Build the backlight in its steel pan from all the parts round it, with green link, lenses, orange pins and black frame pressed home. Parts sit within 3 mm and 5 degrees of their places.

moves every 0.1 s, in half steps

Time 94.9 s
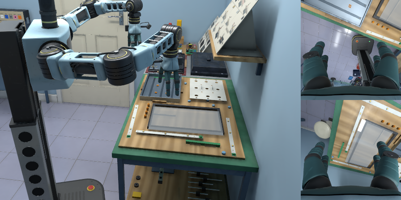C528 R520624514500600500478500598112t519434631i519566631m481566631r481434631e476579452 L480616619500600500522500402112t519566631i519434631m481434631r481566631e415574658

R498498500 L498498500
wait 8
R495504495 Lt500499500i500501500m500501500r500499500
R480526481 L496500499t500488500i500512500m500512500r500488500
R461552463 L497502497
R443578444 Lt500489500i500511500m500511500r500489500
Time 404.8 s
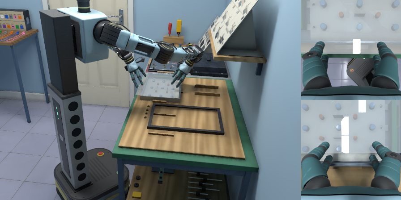C528 R542676647449586506513501599094t519445631i519555631m481555631r481445631e517614591 L488679651548587494487500401112t519566631i519434631m481434631r481565631e415628715

R496434499 L496492499
R496454499
R496478499
hold
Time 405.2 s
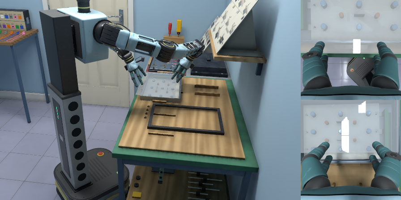C528 R542669647449586506513501599094t519445631i519555631m481555631r481445631e519610588 L488678651548587494487500401112t519566631i519434631m481433631r481566631e415628715

hold
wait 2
L496500499498502498500
L502500498
L511500498
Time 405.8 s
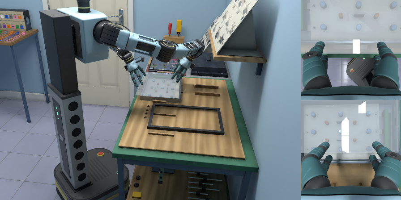C528 R542669647449586506513501599094t519445631i519555631m481555631r481445631e519610588 L488679651549587493486500401112t519566631i519434631m481433631r481566631e414628716

L519500498
L521500497
L521500497m500501500
L519498496
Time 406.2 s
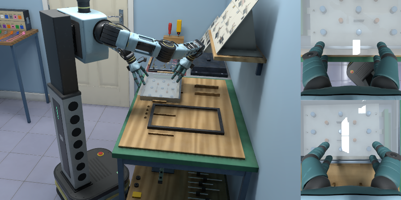C528 R542669647449586506513501599094t519445631i519555631m481555631r481445631e519610588 L492679651549587493486500401112t519566631i519434631m481434631r481567631e417628714

L519498496
L519498496
L517498498
L515496499
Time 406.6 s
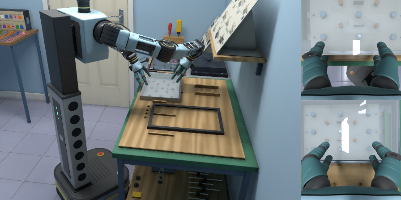C528 R542669647449586506513501599094t519445631i519555631m481555631r481445631e519610588 L495679650549587493486500401112t519566631i519434631m481434631r481567631e419627713

L511496498
L509496498
L509496498
L509498498
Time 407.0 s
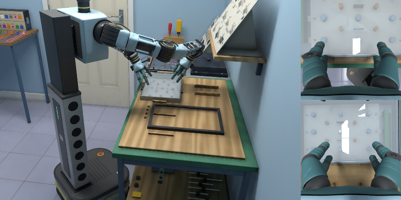C528 R542669647449586506513501599094t519445631i519555631m481555631r481445631e519610588 L497678650549587493486500401112t519566631i519434631m481434631r481567631e420627712

L506496499
L502494500r500499500
L498484500
L496472501
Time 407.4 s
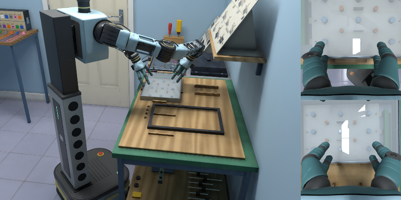C528 R542669647449586506513501599094t519445631i519555631m481555631r481445631e519610588 L498677650549587493486500401112t519566631i519434631m481434631r481566631e421626712

L492456500
L487448501
L489458502
hold
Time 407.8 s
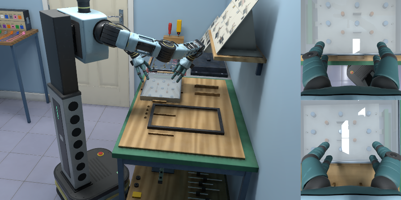C528 R542669647449586506513501599094t519445631i519555631m481555631r481445631e519610588 L497669650549587493486500401112t519566631i519434631m481434631r481566631e422624713

L496492501
hold
hold
hold
B500500497
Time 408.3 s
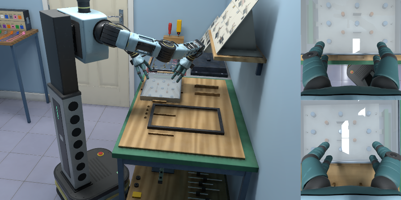C528 R542669647449586506513501599094t519445631i519555631m481555631r481445631e519610588 L497669650549587493486500401112t519566631i519434631m481434631r481566631e422624713

B501500490
B501499478
B502499466
R498500498502502500500 B502498455
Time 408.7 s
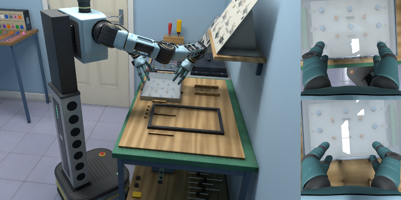C528 R545669638449586510520501598094t519445631i519555631m481555631r481445631e518610582 L500669644549587489479500402112t519566631i519434631m481434631r481566631e428624712

B503498445
B504498437
R496498499500500500500 B504498430
B504497424
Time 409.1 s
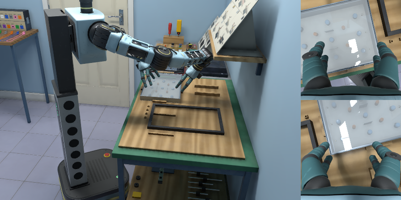C528 R549669611452585520539501592094t519445631i519555631m481555631r481445631e513611562 L506669626546587480461500408112t519566631i519434631m481434631r481566631e447624707

B504497420
B505497418
B505497418
B504497419
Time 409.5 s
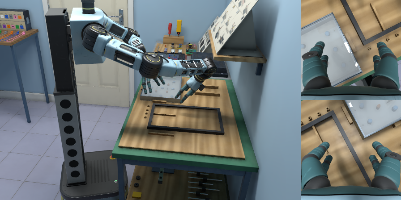C528 R548669577458585531559501580094t519445631i519555631m481555631r481445631e500610539 L509669601540587470440500420112t519566631i519434631m481434631r481566631e470624695

B504497423
B504497428
B504498435
R498498502 B503498443
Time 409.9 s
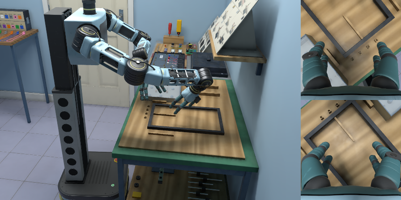C528 R540669549465585539574500567094t519445631i519555631m481555631r481445631e485610520 L506669581533587463426500433112t519566631i519434631m481434631r481566631e488624679

B502498453
B502499463
B501500475
B501500487
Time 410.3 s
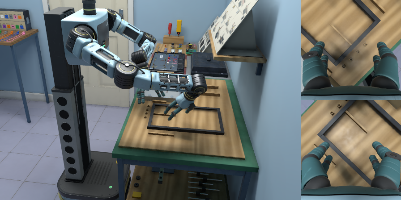C528 R534669537469585542580500559094t519445631i519555631m481555631r481445631e475610512 L504669571529587460419500441112t519566631i519434631m481434631r481566631e496624670

hold
hold
hold
hold
R504502493496516499500t500493500i500507500m500507500r500493500 L528502510502514500500
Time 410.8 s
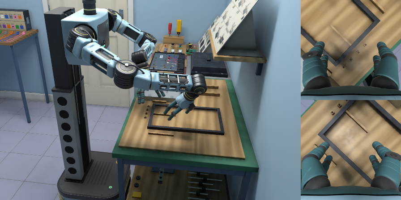C528 R534669537469585542581501559094t519445631i519555631m481555631r481445631e475610512 L504669571529587460419500441112t519566631i519434631m481434631r481566631e497624669

R514506485495534497500t500489500i500511500m500511500r500489500 L561504520504528501500
R522512474493556496500 L600506530506544501500
R529516470493568496500 L621506535505554503500
R530518466497576497500 L635506538502560502500
